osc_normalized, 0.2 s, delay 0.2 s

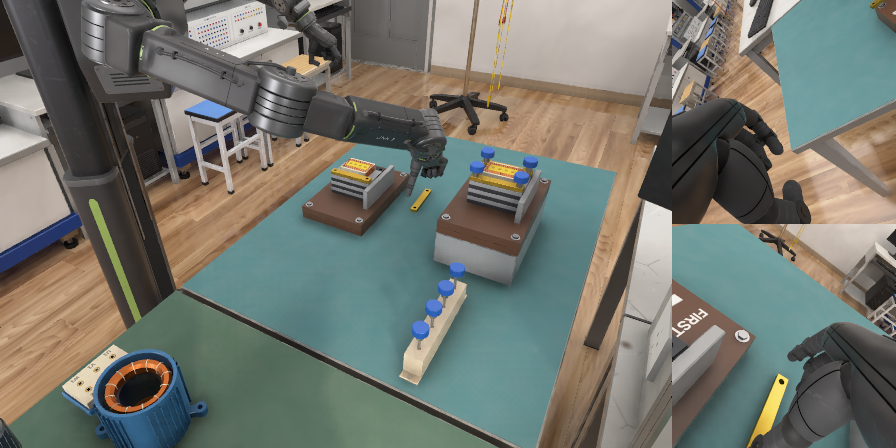R 619 -156 51, -14 10 -98, 60 80 0, 60, tips 13 -10 103, 13 89 104, 5 36 62, -8 34 56, -18 33 50. L 453 289 181, 0 0 -100, -93 38 0, 16, tips 14 -20 90, 14 -59 92, 5 -36 62, -8 -34 55, -18 -33 50. Base. Camera 354 -1074 617, 7 81 -58, 99 -11 -3

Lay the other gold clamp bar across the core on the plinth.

[0.028, 0.018, 0.021, -0.032, -0.024, -0.269, 0.25, 0.001, 0.048, -0.041, 0.000, -0.055, -0.057, 0.000, 0.000, 0.000, 0.000, 0.000, 0.000, 0.000, 0.000, 0.000, 0.000, 0.000, 0.000, 0.000, 0.000, 0.000, 0.62, 0.000, 0.000, 0.000, 0.000, 0.000, 0.000, 0.000, 0.000, 0.000, 0.000, 0.000, 0.000, 0.000, 0.000, 0.000, 0.000, 0.000, 0.000]
